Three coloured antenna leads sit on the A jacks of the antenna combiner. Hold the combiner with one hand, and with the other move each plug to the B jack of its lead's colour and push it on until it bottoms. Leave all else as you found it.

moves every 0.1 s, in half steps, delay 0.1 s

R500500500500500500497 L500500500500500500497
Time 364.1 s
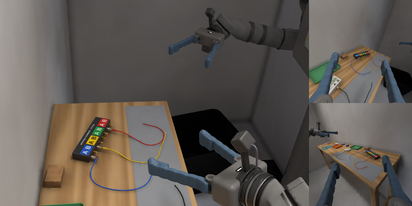C534 R536638516443511418418500557124e656639565 L518621380435522573575501566124e640620312

R493500496 L497504514505500503500
R481502489501502498491 L492510535511500508491
R465502481505502496500 L488518564521498516500
R453504474506502494495 L483524589529496523493
R442504468507504495500 L478530607536490526500e500646637
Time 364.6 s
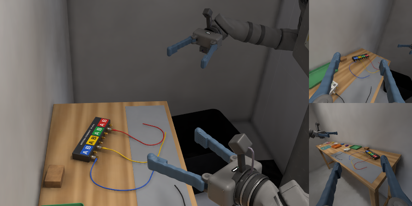C534 R533639514443513419418500558111e654639565 L517623386434514574575501566110e640625316

R438506468508504493494 L475532616538486526493e505650669
R437506465508504493500 L472534617539478521500e512638689
R436506467508504493494 L472534617537472516494e518618704
R437508465508506493500 L472536613534466512500
R437508465508506493493e429504513 L473538608531462506493
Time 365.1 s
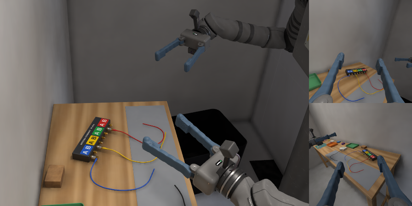C534 R521640508442519421419501559098e642640570 L512629408426486565566494574095e641653347

R437508465509506491500e428504511 L471540603526458498500
R437508465509506491500 L472540596523458492500
R446506473508504493500 L478530577516464491500e520510634
L487518548e504502546
L495508522e491500467
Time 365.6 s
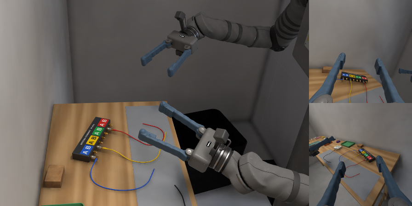C534 R509641501441526424421502562091e628641572 L506636427411477541545480587088e646662386

Le481498423
Le476496419
Le479496434
R492502493501502498493 L495504509502494496494e471496441
R476506485504502497500 L490516531505484491500e456500455
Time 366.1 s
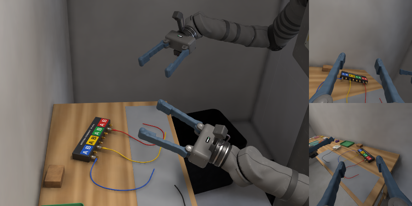C534 R508641500441527424422501562091e625640572 L506637428410478538542479588088e643662377

R459508475506504494486 L482528549505474482487e448506490
R446510470508504493500 L477540563506468473500e451512539
R440512467509504491487 L476546569503466465481
R439514466509504491500 L478548570501468462500
R437514465510506490492 L479548568496472457493
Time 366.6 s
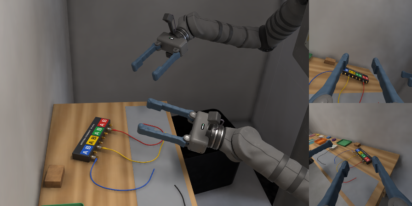C534 R500643495440533427423502564069e616641571 L502642438403489520522471593069e635663378

R437516465512506491500 L478546565493476455500
R439516466512506491491 L478544561489482453493
R441516465512506491500e431516455 L481540556488490455500
R444516469512506491490e440556394 L482538549487494457494
R445516467512506491500e444590319 L482538545486500456500e440490556
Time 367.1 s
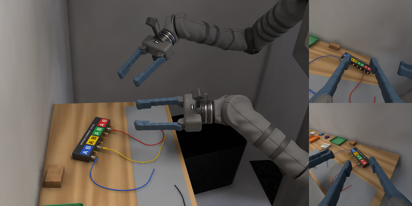C534 R488646488440542432425502566047e602642566 L497651450402518505500473596051e627664398

R446520470512508491489e445592276 L481536542485506457493e423490536
R447528468514508487500e441568271 L481536540482512458500e414490519
R448532467515510485487e438534297 L482536536479518459494e407488504
R448536467516510484500e438510327 L482534533478522461500e404486495
R449538465518510485489e442492356 L482534529477526462494
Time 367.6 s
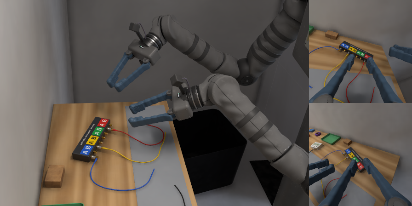C534 R477651482441551438428502570018e591656529 L493658457411545506499485599036e613662406

R452540467519510483500e446484379 L483534523478530465500
R457542470519510483494e453478399 L485532519477534467500
R466538475518508485500e461478422 L486528513480532473500
R474530481513506489500e474482443 L488520509484528480500
R486520488511504492500 L493512505492520486500
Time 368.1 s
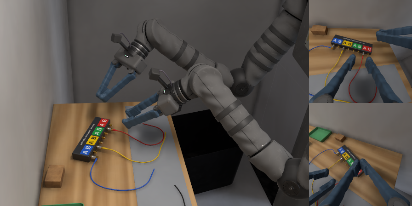C534 R468658476444564447432501574000e581654506 L490664461425564514517498599030e597659403

L496506503495512493497
R496504498
hold
hold
hold
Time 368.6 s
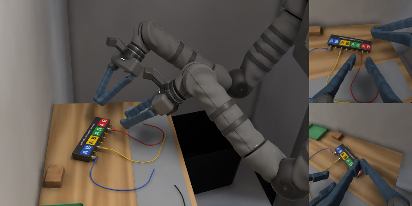C534 R467660475445567451433500575000e578652501 L489665462429568517523500597027e592658401

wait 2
R496522486 L491508504
R493544476500502500500 L484516509500500500493
R493564471 L472526514
R495566477 L465530517500500500488
R496562486 L463532518
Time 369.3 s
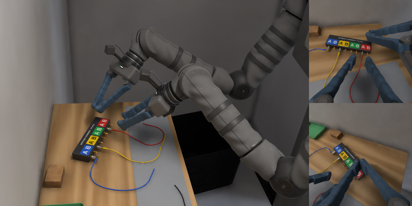C534 R466667472445567451434500575000e580653500 L487668463429568517523500597027e592657402

R498554495 L464534519502500501487
R499546497 L471528516
R500542500 L477520513
R500540500 L486512508
L492508502
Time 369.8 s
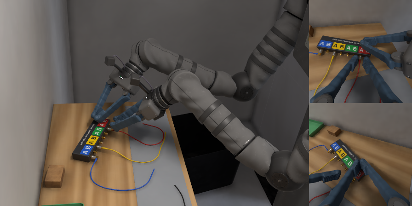C534 R466673470443566451434500575000e582654500 L481673466429568517523500597014e589656406

hold
hold
R500540500502500496500
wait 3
L496504500
hold
hold
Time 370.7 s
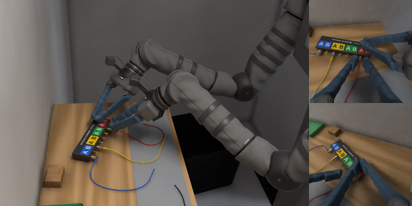C534 R466673470443565450434500575000e583654500 L480674466428568517523500597014e589655406

hold
hold
L492514502
R500542500 L486526504e487496491
R500544500 L485532503e486496488
L487526502
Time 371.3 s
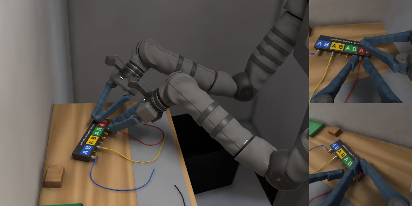C534 R466673470443565450434500575000e583654500 L479676467428568517523500597014e589655406

L493518501
hold
hold
L497504501498500499486
hold
hold
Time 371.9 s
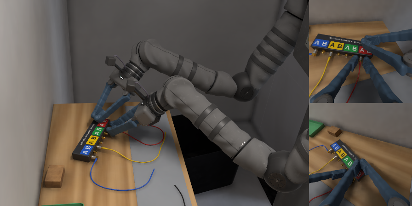C534 R466673470443565450434500575000e583654500 L478678467428568517523500597014e587655404

hold
hold
hold
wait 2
L503502499
L508502498
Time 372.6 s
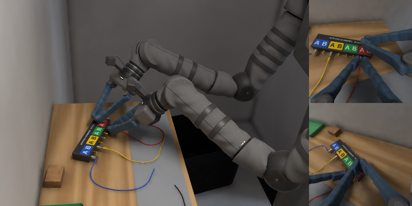C534 R466673470443565450434500575000e583654500 L478678467429568517523501597004e587655405

L516502495
L523504496501500498500
L523504508
L517504523e499500502
L506502531e487494507
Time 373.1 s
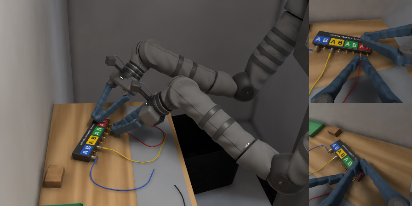C534 R466673470443565450434500575000e583654500 L482678467429568517523500597004e590656404

L498500529
L497500519
hold
hold
hold
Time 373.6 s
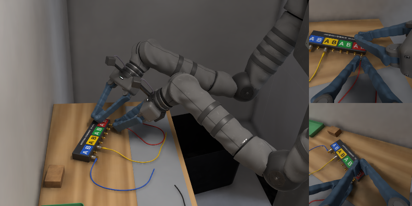C534 R466673470443565450434500575000e583654500 L482678471429568517523500597004e588655405

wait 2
L495502502
L489502503
L484502505
hold
L489502503
hold
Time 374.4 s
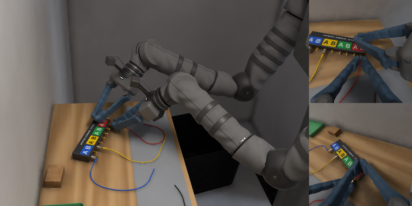C534 R466673470443565450434500575000e583654500 L481678471429568517523500597004e587654406

hold
R503544499 L487502502
L482504504
R505544498 L477502504
L475502504
hold
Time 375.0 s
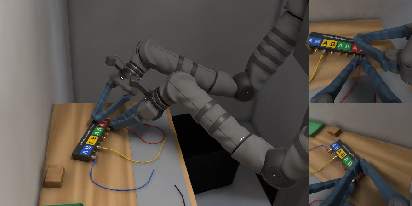C534 R466673470443565450434499575000e583654500 L480678472429569517523500597004e586654406

L480502503
hold
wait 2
R503544499 L492502502
L498502499501500503510
R500544500 L500502500501500503508
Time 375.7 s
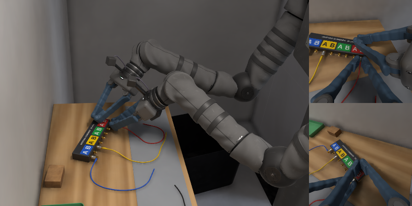C534 R466673470442565450434499575000e583654500 L479678472429569517523500597004e585653407

hold
hold
hold
hold
hold
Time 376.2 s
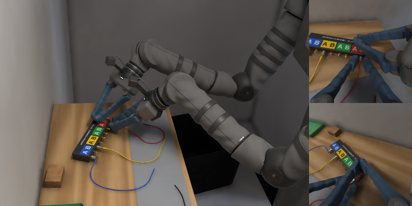C534 R465673470443565450434500575000e583654500 L479678472428568517523500597014e586654407

hold
R502520501 L505488498
R500500496 L510476494
R495486477 L509470480
R489476450 L503474461
R477474412 L493480442
R470480388e472476451 L488484427
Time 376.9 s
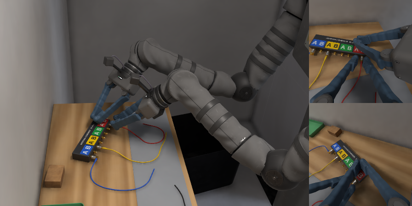C534 R465672468444567451434500575000e581653498 L481674469429568517523500597014e587655405

R471498383e473476462 L483490420
R472512393e477480471 L480494416
R483524427 L476502416
R491532458 L474508419
R497538485 L477510435
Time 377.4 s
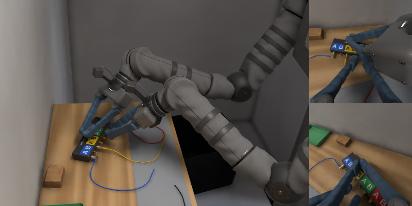C534 R460672448444567451434500575000e576649491 L478673454429568517523500597014e586656394

R499540497 L482508454e494498465
R501540498 L489506471e495498477
hold
hold
R501540498
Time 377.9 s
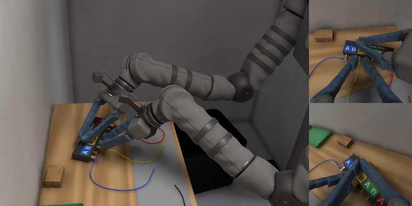C534 R459673446443566451434500575000e577649491 L475674445429568517523500597014e586656388

hold
hold
R501542498 L492516502
L487528502
L485532503
L488528500
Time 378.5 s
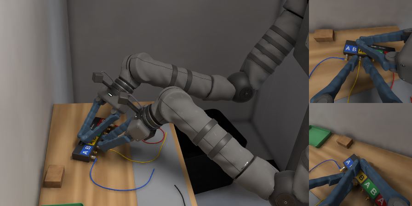C534 R459673446443566451434499575000e577649491 L474675445429568517523500597014e586656388

hold
L496510500
hold
L497502501500500500486
hold
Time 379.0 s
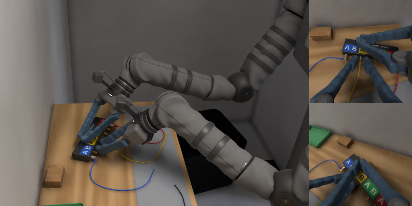C534 R459673446443565451434500575000e577649491 L473679445429568517523500597014e586656389

hold
hold
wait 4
L503502499
L508502498
L516502495
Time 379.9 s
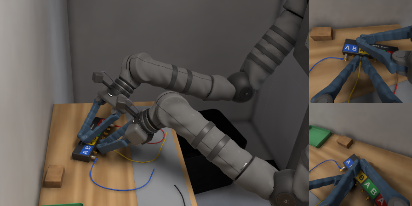C534 R459673446443565451434500575000e577649491 L473678445428568517523500597004e586656389

L523504496
L523504508
L519504524
L506502531
L501502528
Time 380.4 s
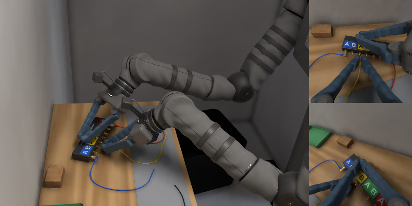C534 R459673446443565451434500575000e577649491 L476678446428568517523500597004e589657389

L497500519
hold
hold
hold
hold
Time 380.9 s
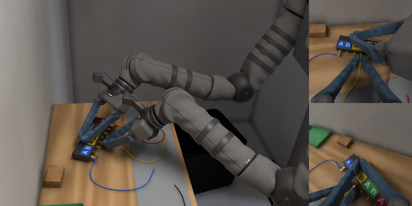C534 R459673446443565451434500575000e577649491 L477678450428568517523500597004e588657392

hold
L496502498
L491502500
L486502501
hold
L490502501
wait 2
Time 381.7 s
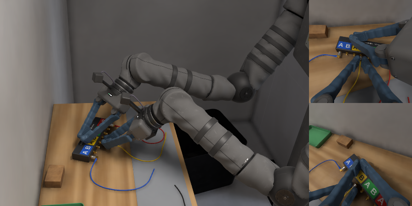C534 R459673446443565451434499575000e577649491 L476678450429568517523500597004e587656392

R503544499 L487504502
R504544497 L482504504
L477504505
R505544498 L475502504
L475502504
L482502504500500500500
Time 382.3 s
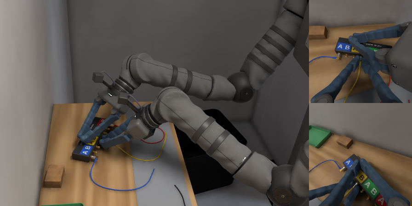C534 R459673446442565450434499575000e577649491 L474678450429568517523500597004e586656393

hold
hold
hold
R504544497 L491502500
R503544499 L498502499501498503510
L500502500501498503508
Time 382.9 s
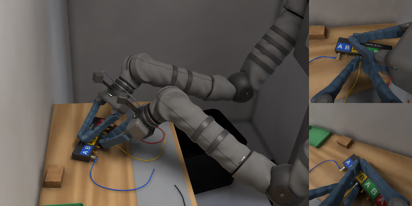C534 R459673446442565450434499575000e577649491 L474678450429569517523500597004e586655393

L500502500
hold
hold
hold
hold
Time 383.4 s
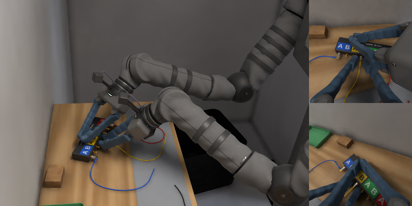C534 R459673446443565450434499575000e577649491 L474678450428568516522500598014e587656393

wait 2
L504488497
L510476494503498499500
L507470479520484497500
L501476462541468495500
L494484444567450494500e554522518
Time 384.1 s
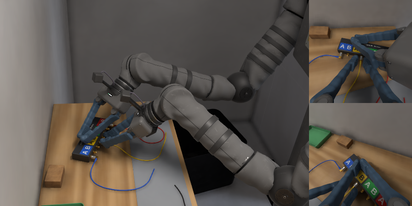C534 R459673446443565450434499575000e577649491 L476675449428567517518495598014e587656393

L488490434584436493500
L484498430593428492500
L481506430596424491500e570514568
L479516434597424489500e554510548
L478522440593426492500e540508519
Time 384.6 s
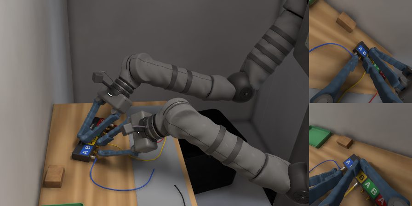C534 R459673446443565450434499575000e577649491 L473673437423560522477442578014e599660400

L482524454579438493500e526506503
L485520469559454496500e519504506
L490514481536472497500
hold
hold
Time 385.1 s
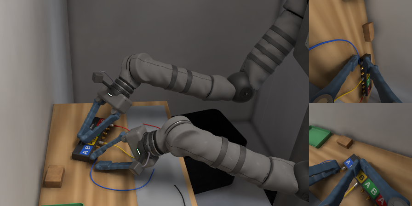C534 R459673446443565450434499575000e577649491 L471676429418553519455417534014e605661403

hold
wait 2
L492504502
L485508503
L482506504
L483502502497500501500
